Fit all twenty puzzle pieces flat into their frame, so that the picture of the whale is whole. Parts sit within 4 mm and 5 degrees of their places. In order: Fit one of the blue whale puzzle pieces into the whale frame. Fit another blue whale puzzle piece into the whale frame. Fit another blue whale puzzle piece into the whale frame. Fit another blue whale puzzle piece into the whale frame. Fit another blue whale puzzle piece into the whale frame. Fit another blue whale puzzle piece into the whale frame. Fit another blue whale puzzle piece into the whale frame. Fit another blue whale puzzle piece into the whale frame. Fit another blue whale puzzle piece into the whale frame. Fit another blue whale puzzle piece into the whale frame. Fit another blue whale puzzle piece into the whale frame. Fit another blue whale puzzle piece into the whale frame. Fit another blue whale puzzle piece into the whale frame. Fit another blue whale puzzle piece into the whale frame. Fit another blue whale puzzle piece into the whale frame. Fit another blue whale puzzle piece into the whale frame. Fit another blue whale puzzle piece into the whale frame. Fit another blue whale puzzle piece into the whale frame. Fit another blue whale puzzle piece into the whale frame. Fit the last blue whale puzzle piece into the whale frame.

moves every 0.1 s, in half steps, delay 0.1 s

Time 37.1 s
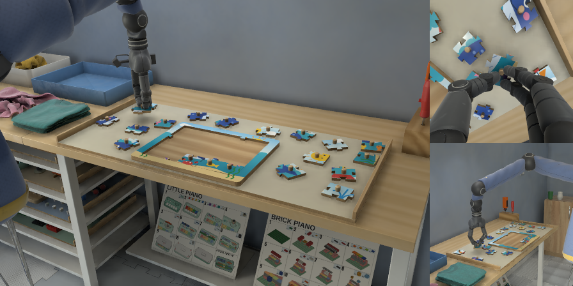C526 R439624594501600500463500593002t500486676i515513678m485508677e490498509

R526494426498426501500e537462456
R526496426498424501500e533464458
R525496429498424501500e531466458
R524498427498426501500e529466459
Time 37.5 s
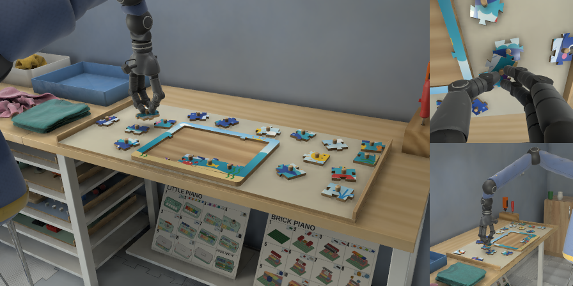C526 R445623580500600501423500564002t500486676i515513678m485508677e499488498

R524498427498426501500e527466458
R525498429500426500500e524464457
R524498427499426498500e523470459
R524496427497424499500e524470457
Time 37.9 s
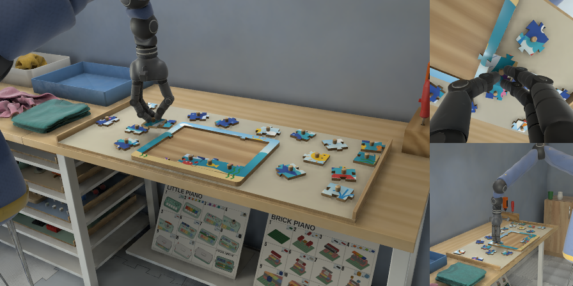C526 R451623563500600501400500506002t500486676i515513678m485508677e504480488

R524498427498424501500e522470456
R524498427498424501500e522470456
R524496427498426501500e520472456
R525498429500426500500e536494448
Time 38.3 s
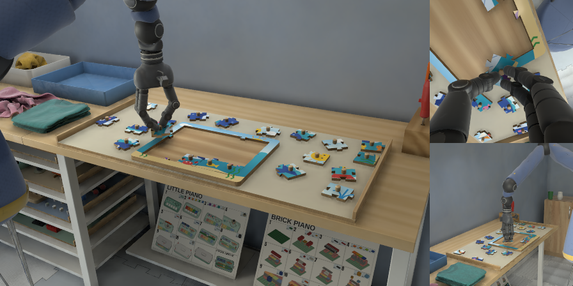C526 R456623548500600501410500457002t500486676i515513678m485508677e509472478

R525498429499426498500e549514443
R524500427497426499500e545514444
R520504435498432501500e548526446
R518506444500440500500e544528452
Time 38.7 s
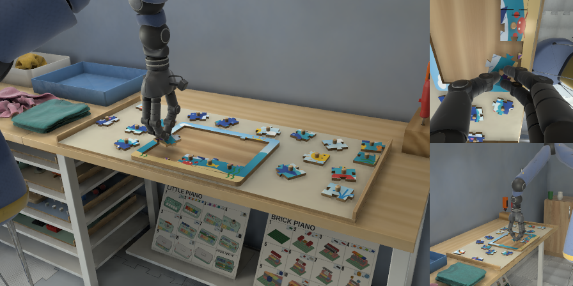C526 R462623531500600500452500412002t500486676i515513678m485508677e518472466

R514512458499456498500
R505512474499472498500
R500508489
R499502496498496501500
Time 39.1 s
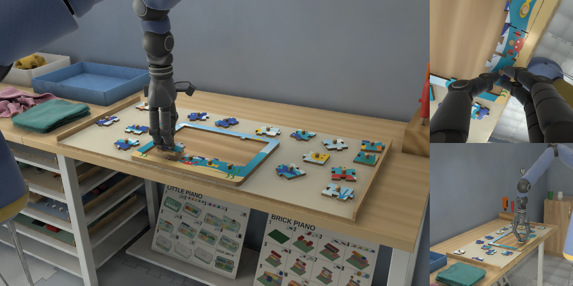C526 R465626523500600501478501402002t500486676i515513678m485508677e524475459

R497498499498500501500
hold
R498498501
R501502502500502500500
R501506502500504500500
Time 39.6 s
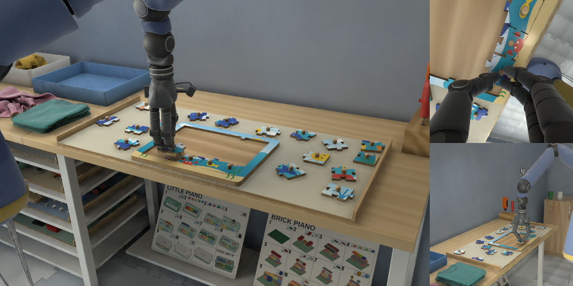C526 R465626523500600500480500402002t500486676i515513678m485508677e524475459

R501508502500506500500
R501510502500506500500
R498508501e509520501
R497508499e514528497
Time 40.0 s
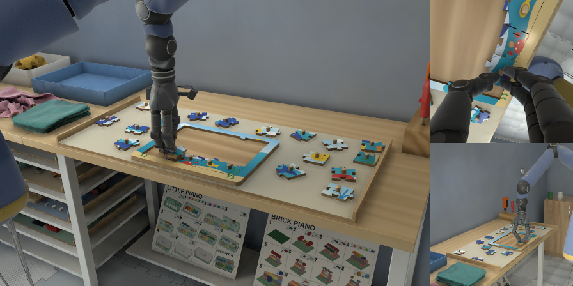C526 R466629523500600500476500403002t500486676i515513678m485508677e525478459

R497506499501500497500e518532496
R497506499e518536496
R496504501e512524498
R497508499e506514500
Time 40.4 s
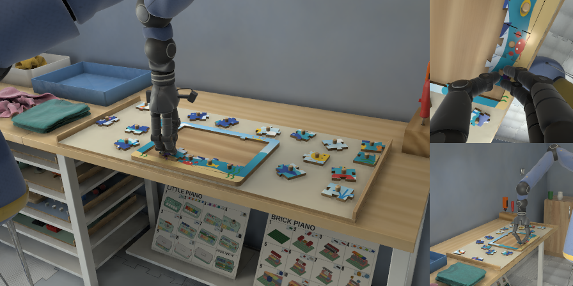C526 R466630523500600500476500403002t500486676i515513678m485508677e527483459

R498506501500500500500e503508501
R497506499
R497504499
hold
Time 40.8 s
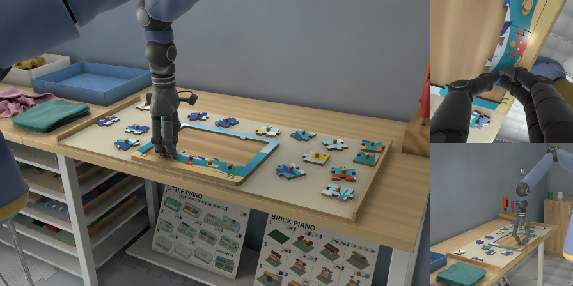C526 R466632523500600500476500403002t500486676i515513678m485508677e528485460

hold
Rt500498500i500502500m500502500
hold
hold
Rt500497500i500502500m500502500
Rm500502500
Rt500497501i500502500m500502500
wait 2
Rt500500501i500504501m500503501
Rt500501501
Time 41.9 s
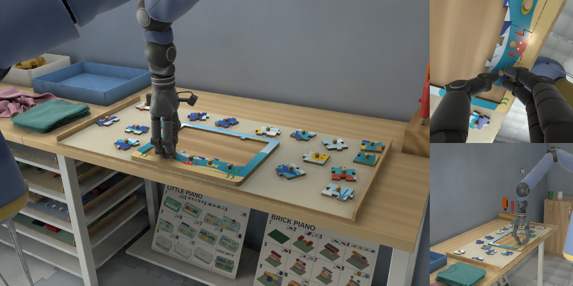C526 R466632523500600500476500403007t500485675i515515677m485512677e528485460

Rm500503501
Ri500503501m500503501
R497496499i500501501
R497476499i500500501m500501500
R504456499t500499500i500500499m500499500
R539456496t500495500i500503500m500504500
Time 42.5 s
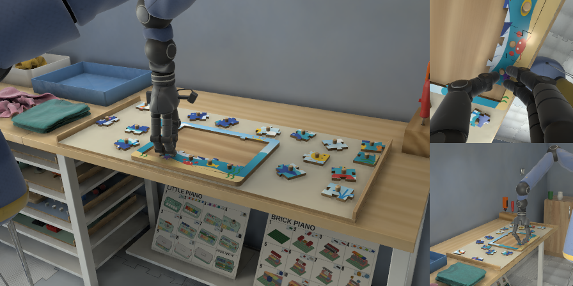C526 R466629523500600500476500403009t500485676i515518678m485515678e528484459

R581470493t500494500i500502500e525484431
R612484492e531494422
R628492493500502500500m500503500e537512418
R629496492e547542414
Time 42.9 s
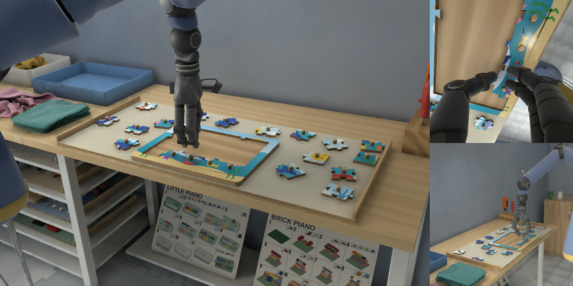C526 R485624522500600500476500403017t500480676i515519678m485519678e532480446

R631498489t500499500e549564415
R631498489e540560425
R631498489499502498500
R631498491
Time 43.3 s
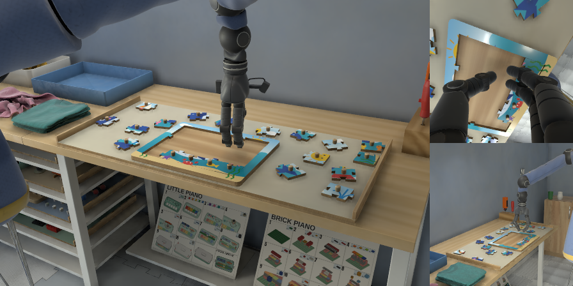C526 R514624519499600500475500403018t500479676i515519678m485520678e541490427

R629496492
R629498492e516538464
R631498491e515538471
R631498489
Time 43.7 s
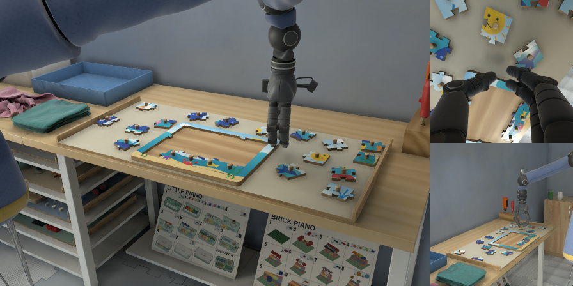C526 R543624517499600500474500403019t500479676i515519678m485520678e545495417

R629496492500502496500
R629496492
R629498490
R621502491e500514528
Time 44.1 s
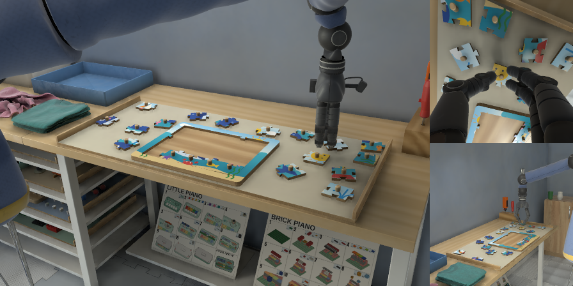C526 R572624514499600500473500404019t500479676i515519678m485520678e546499415

R605508495499502498500e501528532
R572516499e505544524
R540522498e506544515
R515514499e502522510
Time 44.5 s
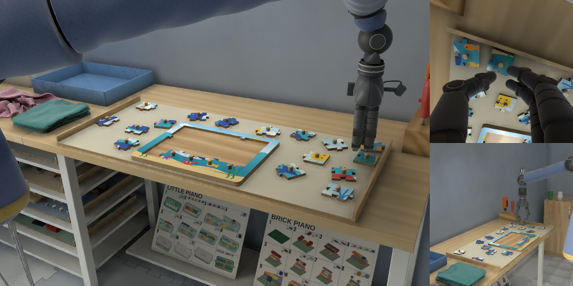C526 R592627513499600500473499404019t500479676i515519678m485520678e546504420

Re499506509
hold
hold
hold
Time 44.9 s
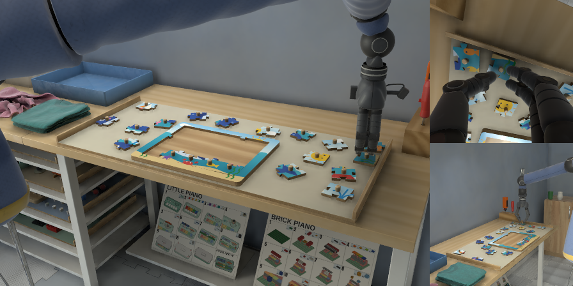C526 R594628512500600500473500404019t500479676i515519678m485520678e547505420

hold
R496496501
hold
hold
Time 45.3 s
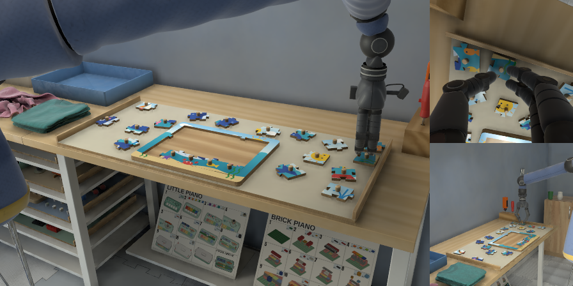C526 R594628513500600500473500404019t500479676i515519678m485520678e547505420

R496496501
hold
hold
R497504499t500504500i500495500m500495500
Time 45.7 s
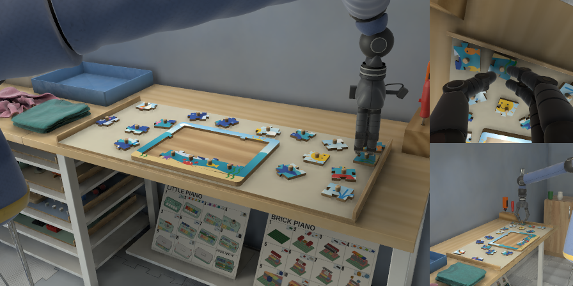C526 R593628513500600500473500404019t500479676i515519678m485520678e546505421

R497512499
R498516501t500504500i500494500m500495500
R498516501t500504500i500494500m500495500
R498510501t500504500i500494500m500495500
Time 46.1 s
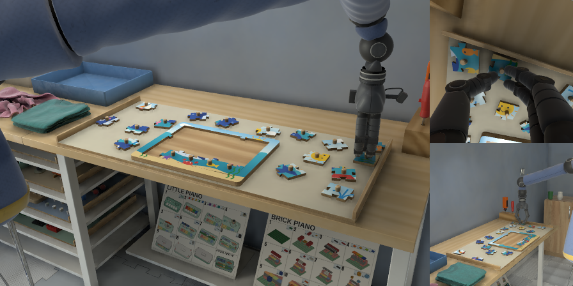C526 R593632513500600500473500404010t500483676i515514678m485515678e547507421

R497502499t500504500i500494500m500495500
R497498499t500499500i500499499m500495500
Rt500501500i500498499m500499500
Rt500504498i500496498m500499499
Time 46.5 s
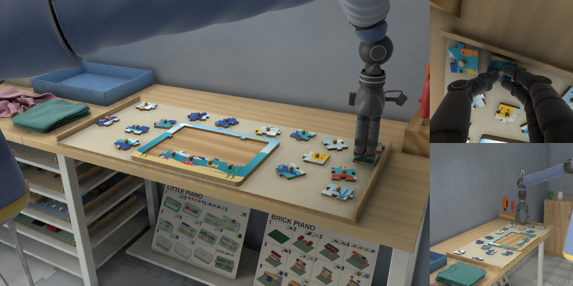C526 R594633513500600500473500404004t500484677i515512679m485510678e547508421

Rm500499499
Rt500505498i500495498
Rt500504499
R497494499
R497472499
R490450502502502499500
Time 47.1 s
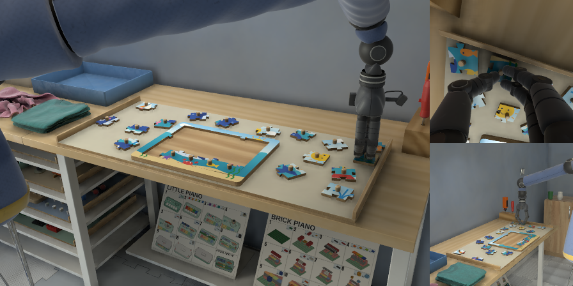C526 R594633513500600500472500404002t500485676i515512678m485509677e547508422

R457444505502512499500
R420458509500524500500
R390476516498534501500
R374490517498538501500
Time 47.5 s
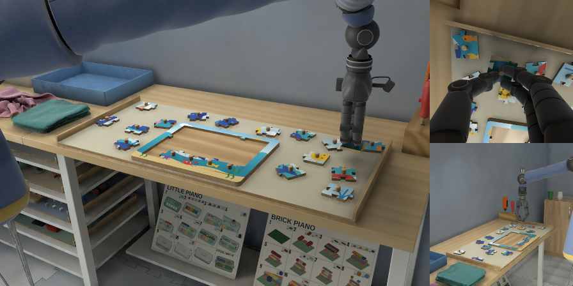C526 R582623515501600501461501408002t500485676i515512678m485509677e547504417

R367498516500540500500e501504497
R367498516501542502500
R368496518501542502500
R368498518499542503500e497506527
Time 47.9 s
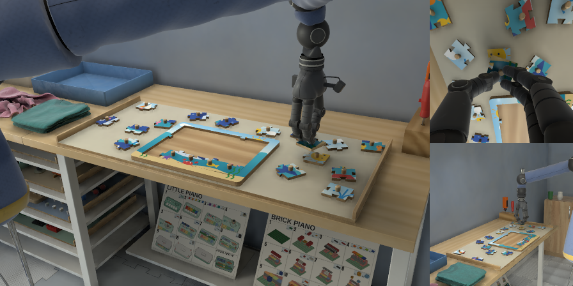C526 R554623518501600501435501424002t500485676i515512678m485509677e547504415

R366498518499540503500e491482538
R366498518499540503500e489480540
R365496516501542502500e491496544
R367498516501542502500e492506546
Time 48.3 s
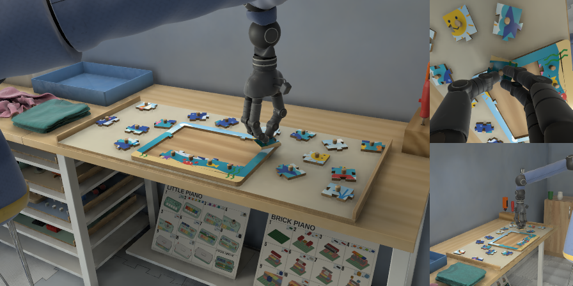C526 R530623522501600500417501444002t500485676i515512678m485509677e545501421

R367500516499540503500
R368500518499540503500e480490567
R368498518501542502500e472474574
R366496518501542502500e472486574
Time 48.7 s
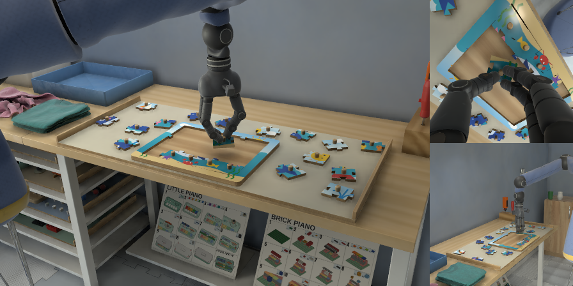C526 R498623526501600500403501477002t500485676i515512678m485509677e542500434

R365498516501542502500e472504579
R369500515499540503500e469510582
R380500515499538503500
R394506514501534502500
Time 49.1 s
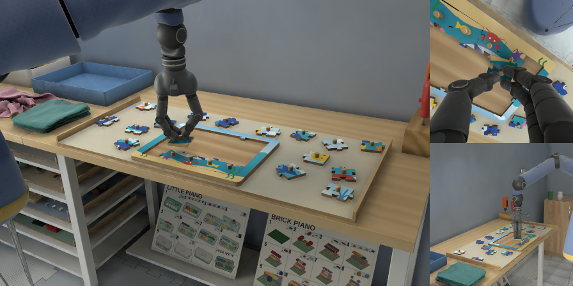C526 R470623530501600500400501507002t500485676i515512678m485509677e535497453

R423512510501524502500
R453514505501514502500
R479508501
R493502498500502500500
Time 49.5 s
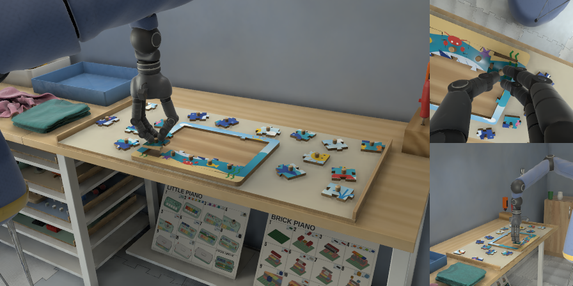C526 R455626532500600500403500523002t500486676i515512678m485509677e530501465

R497498499
hold
hold
R497502499500502500500
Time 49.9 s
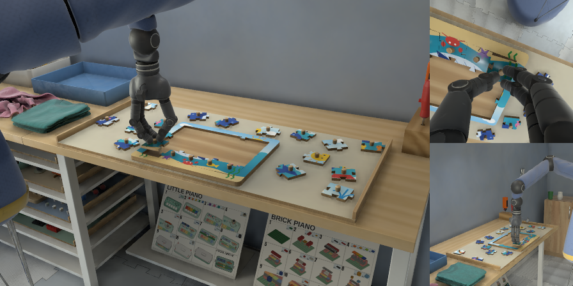C526 R455626532500600500403500523002t500486676i515512678m485509677e530502466

R499508498500504500500
R499510498500504500500
R497508499500504500500
R497508499
